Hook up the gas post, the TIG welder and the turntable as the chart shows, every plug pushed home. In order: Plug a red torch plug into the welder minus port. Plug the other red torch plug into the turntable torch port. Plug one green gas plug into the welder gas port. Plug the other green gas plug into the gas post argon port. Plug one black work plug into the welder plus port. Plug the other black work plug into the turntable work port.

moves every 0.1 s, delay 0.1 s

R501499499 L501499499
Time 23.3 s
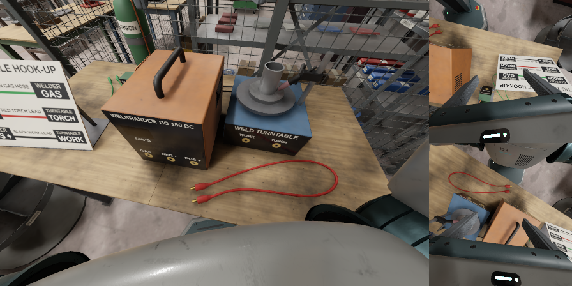C555 R497512309500600500401500484128e580461302 L379524331500600500401500484128e369473248 E491555

R502498499 L501497499
R502494499e499496502 L501494499e500495502
R502489499e500490502 L502488499e500489502
R501483499e500483501 L502482499e500483502
R501477498e499478501 L502476498e501478502
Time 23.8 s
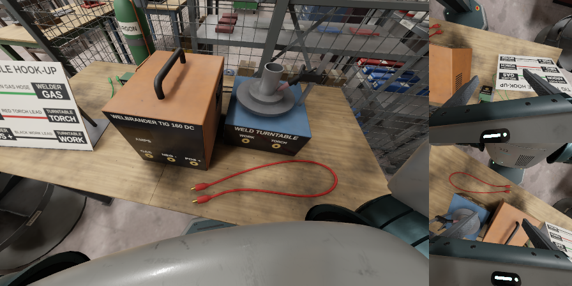C555 R497511309500600500401500484128e580461302 L379523331500600500401500484128e369473248 E491555

R501471498e499475501 L501471498e502474502
R501466499e498473501 L501466499e503472503
R501468499e499473501 L501467499e502472503
R502471499e499474501 L502470499e501473503
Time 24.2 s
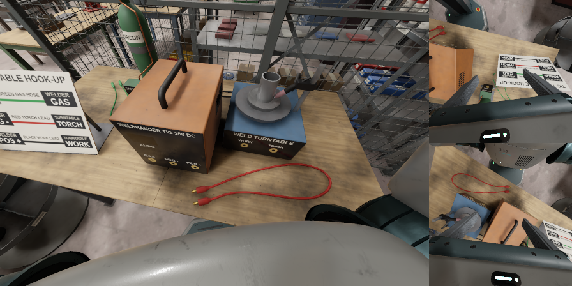C555 R497510308500600500401500484128e579461302 L379522331500600500401500484128e369473248 E491555

R502473499e500475502 L502472499e501474503
R502473499e499475502 L502472499e501474503
R501474499e499475502 L502473499e500474502
R501473499e499474501 L501473499e500474502
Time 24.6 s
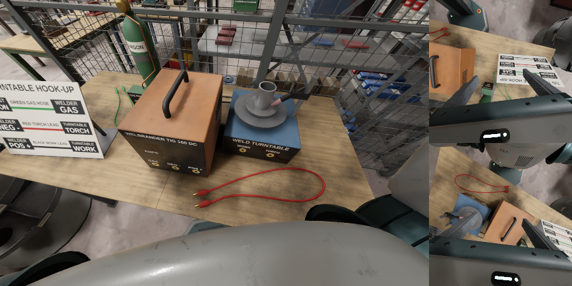C555 R497510308500600500401500484128e579461302 L379522331500600500401500484128e369473248 E491555

R501474499e500474501 L501474499e500474502
R502473499e500474501 L501472499e500474502
R502472499e500474502 L502472499e501473503
R502473499e500474502 L502472499e500473502
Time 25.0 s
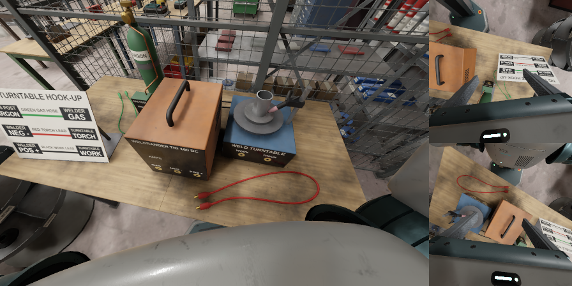C555 R497510308500600500401500484128e579461302 L379522331500600500401500484128e369473248 E491555

R502472499e499474502 L502471499e501473503
R501474498e499474502 L501473499e500474502
R501472498e499474501 L501472499e501473502
R501473498e499474501 L501473499e500474502
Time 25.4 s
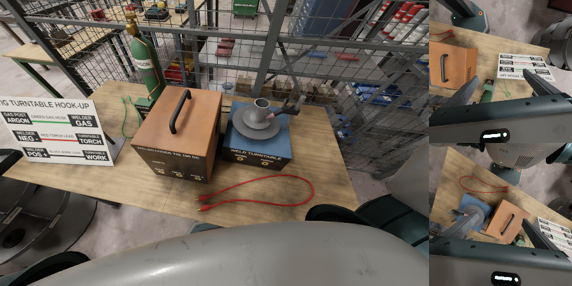C555 R497510308500600500401500484128e579461302 L379522331500600500401500484128e369473248 E491555

R502473499e500474501 L502472498e501474502
R502474499e500475502 L502473498e500474502
R502473499e500475502 L502472499e500474503
R502473499e499474502 L502472499e500474503
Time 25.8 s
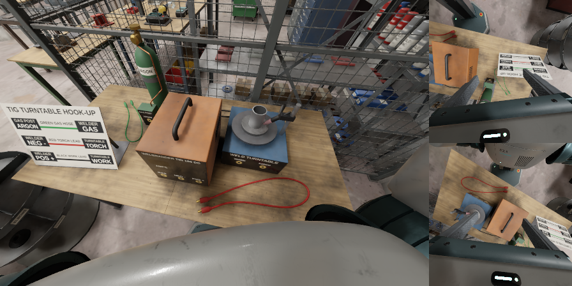C555 R497510308500600500401500484128e580461301 L379522331500600500401500484128e369473248 E491555

R501475499e500474502 L502474499e500474503
R501479499e500475503 L501479499e498475502
R501485499e500482503 L501485499e499482502
R502491499e500490502
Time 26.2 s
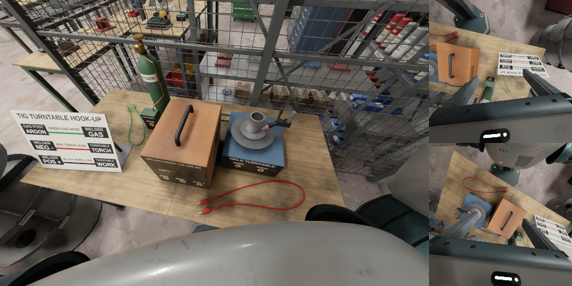C555 R497511308500600500401500484128e580461302 L379523331500600500401500484128e369473248 E491555

hold
L502497499
hold
hold
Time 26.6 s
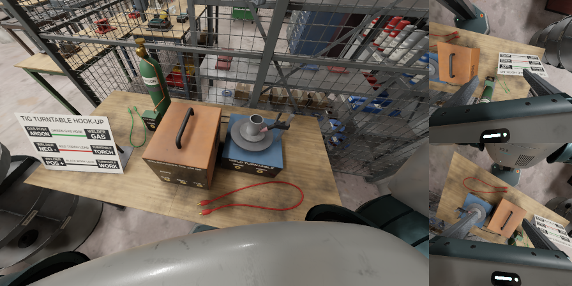C555 R497512308500600500401500484128e580461302 L379524331500600500401500484128e369473248 E491555

hold
hold
B498499500
B492497498
B482494496
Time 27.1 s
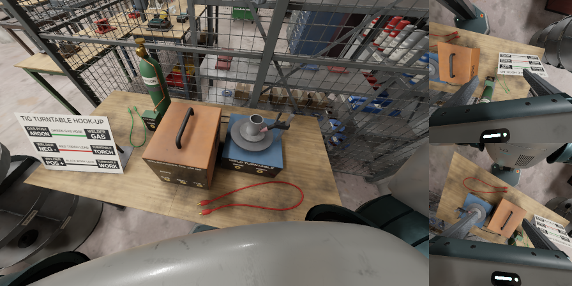C555 R497512308500600500401500484128e580461301 L379524331500600500401500484128e369473248 E491555

B471490493
B461487491
B453485489
B447483488
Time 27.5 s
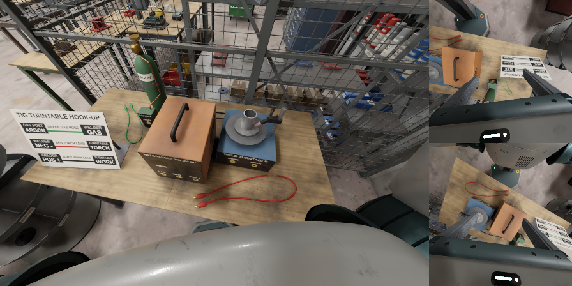C555 R497512307500600499401500484128e581461299 L380524330500600500401500484128e370473245 E491555

B442480487
B439479486
B437479485
B437480485
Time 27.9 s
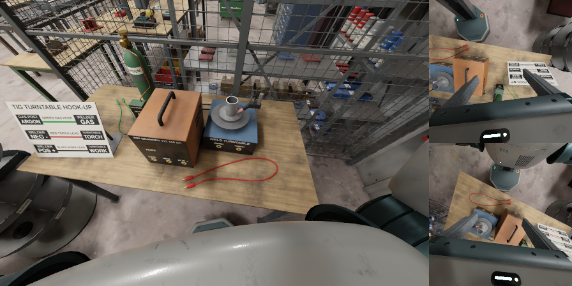C555 R497512308500600500401500484128e580461301 L379523331500600500401500484128e369473247 E491555

B438480486
B441481487
B447482488
B454484489
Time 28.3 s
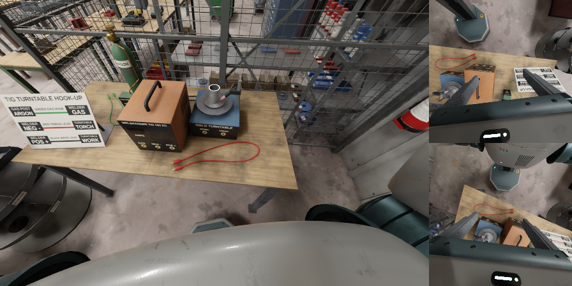C555 R497511308500600500401500484128e579461302 L379523331500600500401500484128e368473248 E491555

B462487491
B471490493
B481494495
B491497498
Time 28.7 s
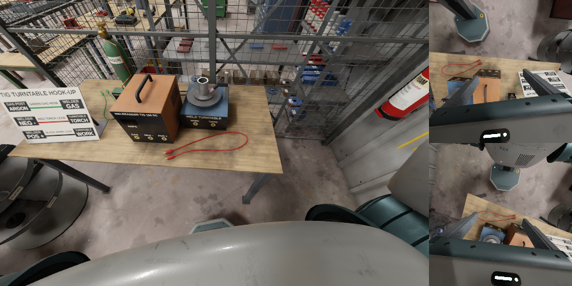C555 R496512309500600500401500484128e579461303 L379523332500600500401500484128e368473250 E491555

hold
hold
hold
hold
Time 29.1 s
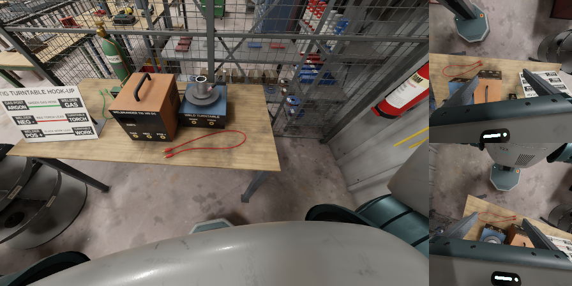C555 R496512309500600500401500484128e580461302 L379524332500600500401500484128e369473249 E491555

hold
hold
hold
hold
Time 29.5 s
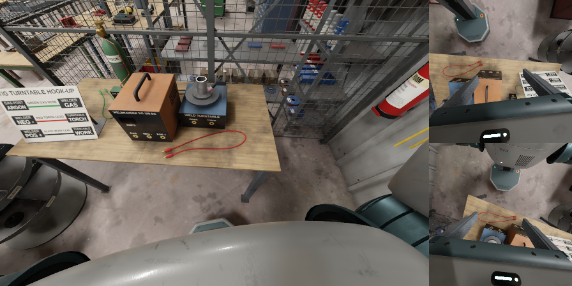C555 R497511308500600500401500484128e580461302 L379523331500600500401500484128e369473248 E491555

hold
hold
hold
hold
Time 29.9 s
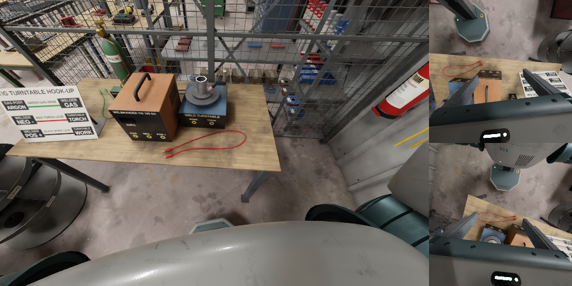C555 R497512309500600500401500484128e580461302 L379524331500600500401500484128e369473248 E491555

hold
L501499498
L499499498501500500500
L497498497502499500500
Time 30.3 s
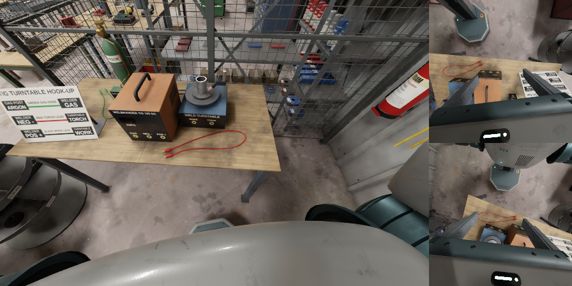C555 R497511308500600500401500484128e580461302 L379523331500600500401500484128e369473248 E491555

L495497495
L493496493503498500500
L491495492504498499500
L489495491505498499500
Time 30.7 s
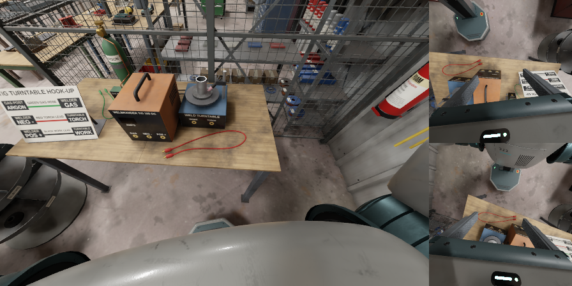C555 R497512308500600500401500484128e580461302 L377523330500600502401501483128e367474245 E491555

L487495490506498499500
L485495488507497499500
L484496487507497499500
L483496486508497498500
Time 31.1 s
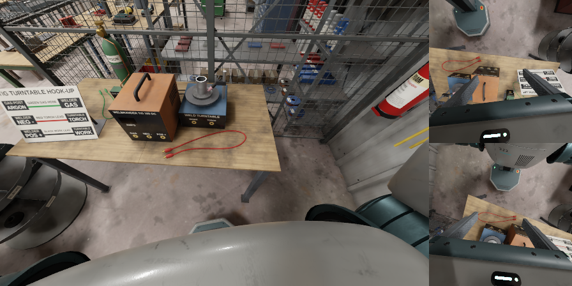C555 R497512308500600500401500484128e580461302 L373522327502600509402503481128e363476239 E491555

L483496486509497498500
L482496486510497498500e479523475
L481497486510497498500
L481499486511497497500
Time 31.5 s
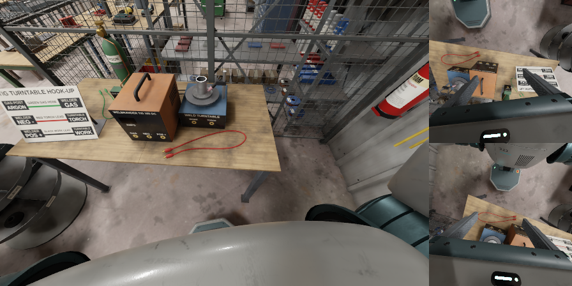C555 R497512308500600500401500484128e580461302 L366521323503598519403508478128e357482229 E491555

L482500486511497497500
L483501487512497497500
L484503488512497496500
L486506490513498496500
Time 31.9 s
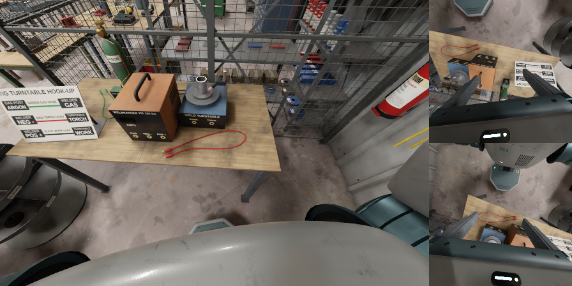C555 R497512309500600500401500484128e580461302 L360521318506594532404514476128e350493220 E491555

L487511492512499495500
L490517495512500495500e480550484
L493526498510501494500e481553488
L499539502507503493500e483555492
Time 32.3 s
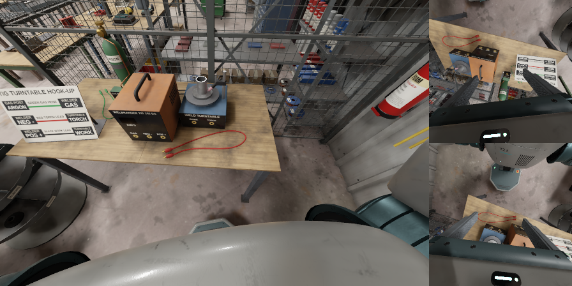C555 R497512309500600500401500484128e580461302 L354525316510588546406524477128e342509213 E491555

L507555506504506491500e484558500
L516569508499509490500e486558506
L524578509496511490500e488556511
L532582507493513490500e491550513
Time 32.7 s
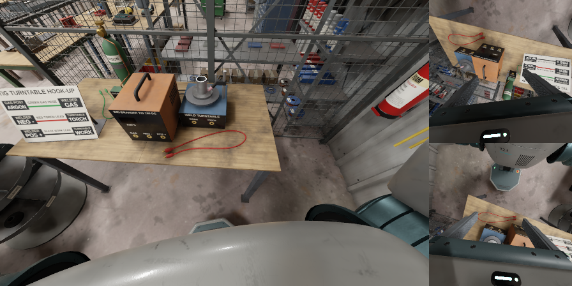C555 R497511309500600500401500484128e580461302 L355541318522583551407534484128e337529211 E491555

L541583505492515490500e495546514
Re498500500 L548582502492516489500e496543516
L555580498492517489500e497543518
L561576496492518489500e499545522
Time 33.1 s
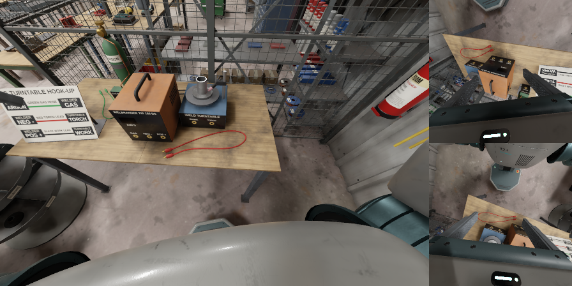C555 R497512309500600500401500484128e580461302 L367570320539584539410544495128e334546216 E491555

L567573493492519488500e501547527
L568565493493518488500e503547530
L569558494494517488500e505545532
L567550496494517489500e507542538
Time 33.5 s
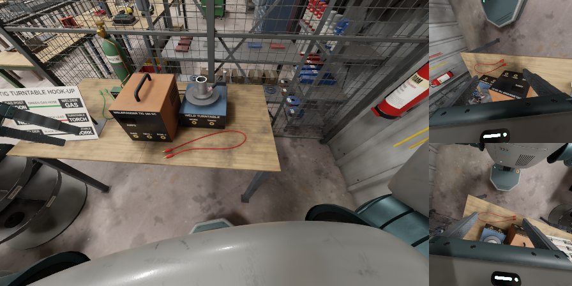C555 R497512309500600500401500484128e580461302 L388595319557580521418556509128e334561224 E491555

L565542499494516491500e509539542
L561535503494515493500e512535549
L557530507494514495500e514530553
L553525509494514497500e516523556
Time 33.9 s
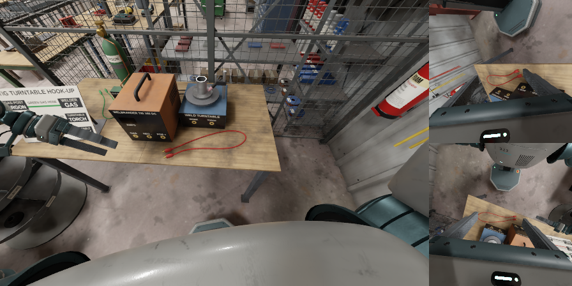C555 R497512309500600500401500484128e580461302 L410611319568573503428566519128e337574237 E491555

L550521510494514499500e517516557
L547517511495514501500e519509559
L545515511495514503500e520502559
L542513510496514506500e522497559
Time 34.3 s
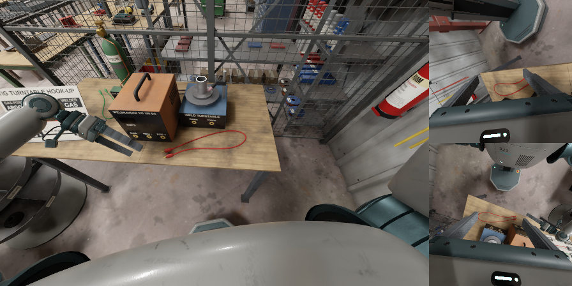C555 R497511308500600500401500484128e580461301 L427619322569571486433570526128e342580256 E491555

L538512508496514508500e524493558
L534511507497514509500e525488556
L530510506498513510500e526483554
L526510506498513512500e527478552
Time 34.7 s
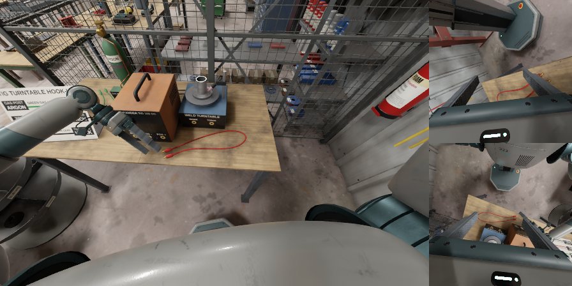C555 R497512308500600500401500484128e580461301 L440624325560575471433566534128e350578275 E491555

L521509506499513513500e528476549
L516507506499512514500e529472547
L511506507500511515500e529470543
L507504507500510516500e529466540
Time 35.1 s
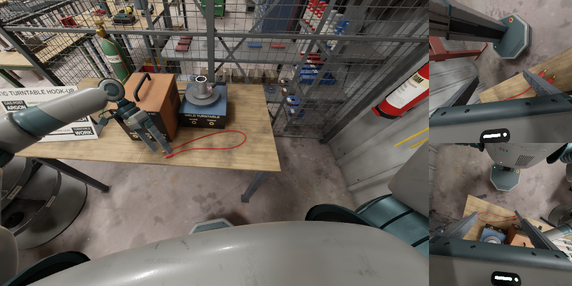C555 R497512308500600500401500484128e580461301 L447628327544581462430558543128e359571292 E491555

L502503508501510516500e529466536
L498502509501509516500e530466533
L495500510502508516500e530465530
L492499511502507516500e528465526
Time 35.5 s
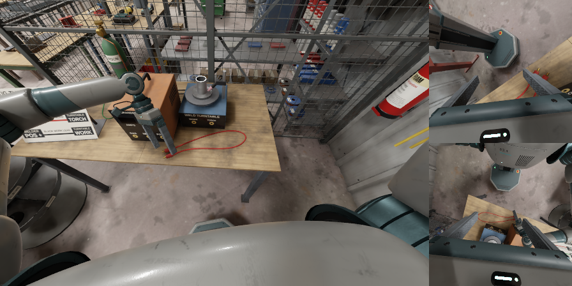C555 R497512308500600500401500484128e580461301 L448629330523588458427544551128e368559304 E491555

R501500499 L490497511502506516500e528466523
L488495511503506516500e527468520
L487494511503505515500e524469516
L486493511503504514500e523471514
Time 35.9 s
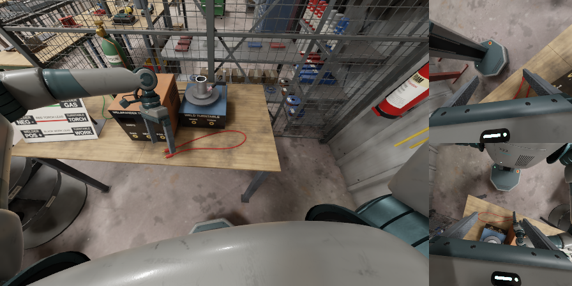C555 R497511308500600500401500484128e580461301 L445629334503591459424529558128e377547312 E491555

L485492511503504513500e522472512
L485491510503503512500e520475510
L486491510503503512500e520477509
L487491509502502511500e518478507
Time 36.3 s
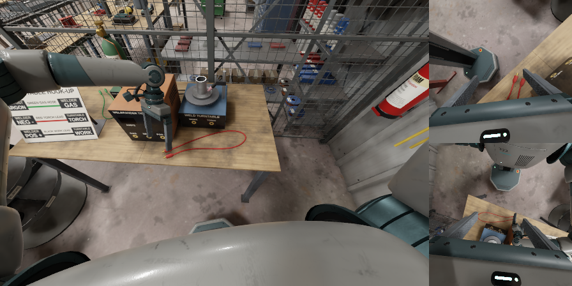C555 R497512308500600500401500484128e579461301 L440627338487592462423515562128e384538316 E491555

L488492508502502509500e516482506
L490492507502501508500e514485505
L492493506502501506500e510488503
L494494504502501505500
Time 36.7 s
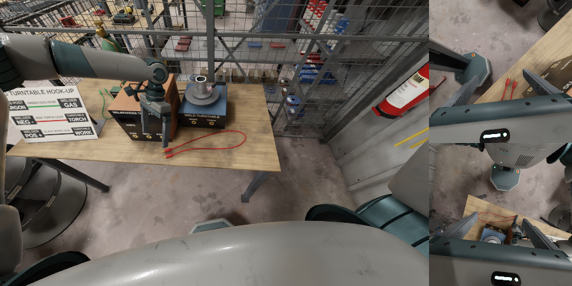C555 R497512308500600500401500484128e579461301 L436624341476590464423505564128e389531318 E491555

L495495502
L497496501501500502500
L499498500500500501500
L500499499500500501500
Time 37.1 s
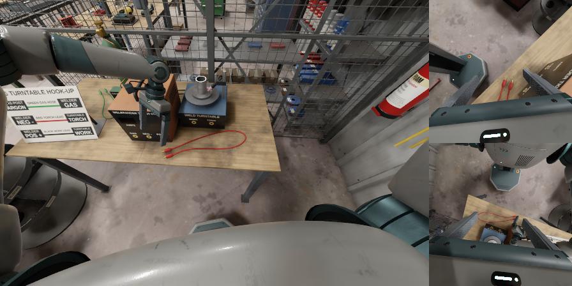C555 R497512308500600500401500484128e579461301 L434623343472590466424501565128e391528318 E491555

L500499499
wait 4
L501499498
L501498498
hold
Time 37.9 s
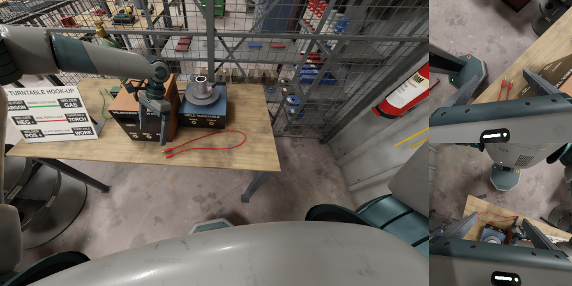C555 R497512308500600500401500484128e580461301 L434623343471590466424500565128e391528318 E491555

hold
L500499498
hold
hold
R499507502499501500500 L504506500499503501500
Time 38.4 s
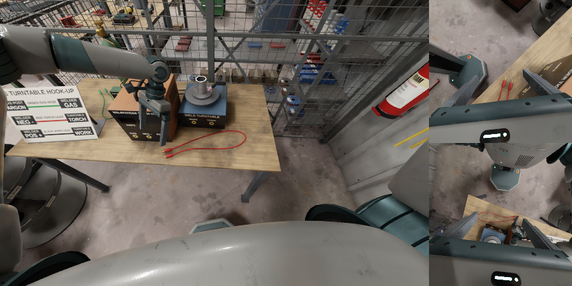C555 R497512308500600500401500484128e580461301 L434622343471590466424500565128e391528318 E491555

R497515505498502500470 L509514501497507503467
R494525511496504500500 L513524502495512505500
R492532517496505500460 L516531505495515506460e541522522
R491537521495506500465 L517538507494517507462
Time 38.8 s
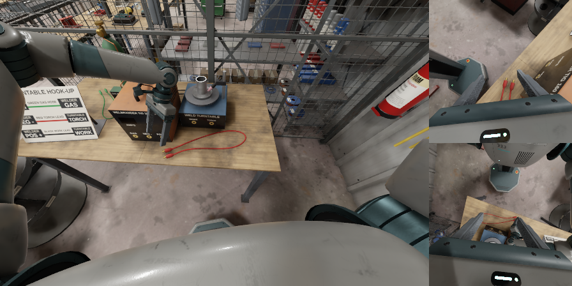C555 R495517311500600497401500487084e579463304 L437628344465587465430500571081e396531322 E491555

R490540523494506500469e490519526 L517543509494518507462
R489542525494506500500e490521528 L516546510495518508500
R488542527494506501500e489523529 L515548512496517508500
R489540527494505501500e489524530 L515547512497516507500
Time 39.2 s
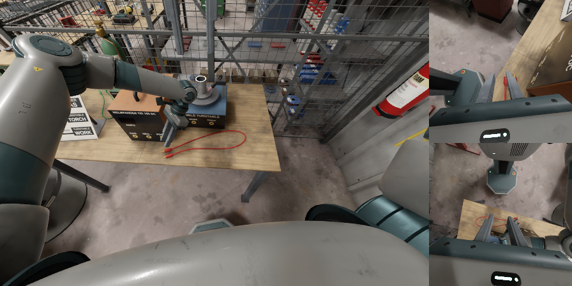C555 R491531319500599490400500494039e576468312 L442642347451581468446501584032e412541328 E491555

R490538526494505501500e490525528 L514545512497514506500
R492532521496504501500 L512537510498511505500
R494526515497503500500 L510529508499508504500
R496515507 L506517504
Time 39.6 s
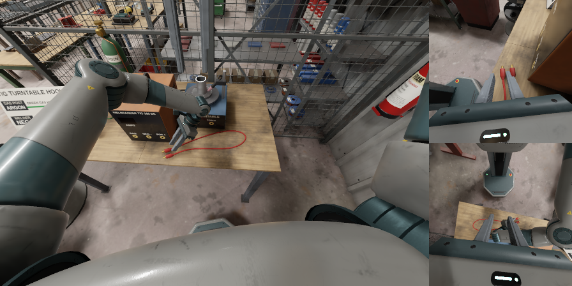C555 R488544328499599483400499499039e572476321 L446657351441576473459501591032e427555331 E491555

hold
R499501499
hold
hold
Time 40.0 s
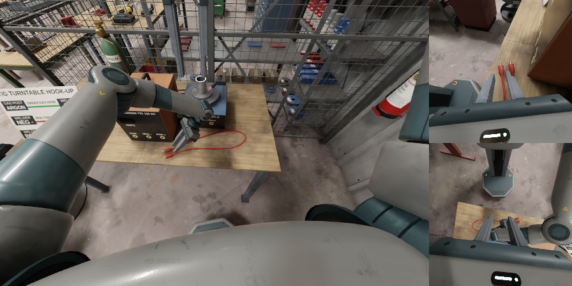C555 R488546329499598482400499500039e572478323 L448660352439575474462500592032e431559332 E491555

hold
hold
hold
R500498497 L499499499
hold
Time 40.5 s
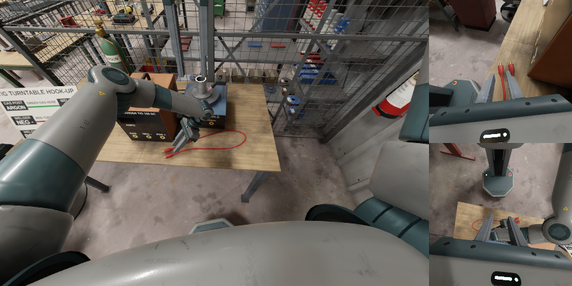C555 R488546329499598482400499500039e572478323 L447660352439575475462500592032e431559332 E491555

hold
hold
hold
L494507497500501499500
L489515495501502499500e488513497
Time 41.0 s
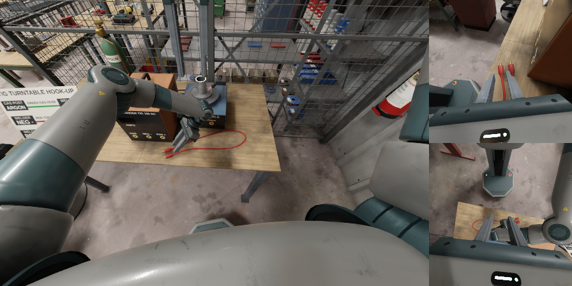C555 R488546329499598482400499500039e572478323 L447660352439575475462500592032e431559332 E491555

L482524492501503498500e479521495
L479527490e478524494
L479526490e484521495
L483521492e487516495
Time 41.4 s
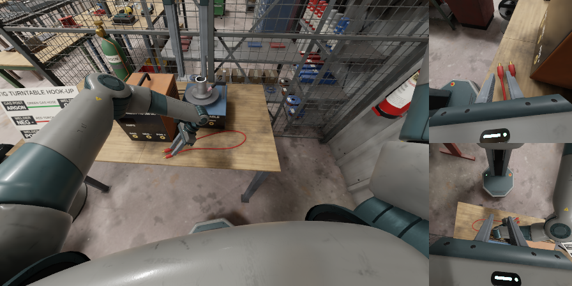C555 R488546329499598482400499500039e572478323 L442667350440576477464500593032e425564331 E491555

L488515494e491514496
L492510495e491513496
L495506497e493512496
Le495511497
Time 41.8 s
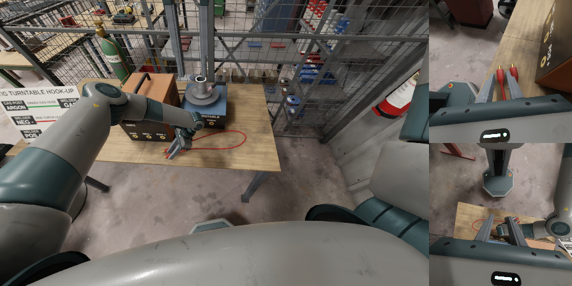C555 R488546329499598482400499500039e572478323 L438673348440576477464500593032e421569329 E491555

hold
hold
hold
L500499499500501500468
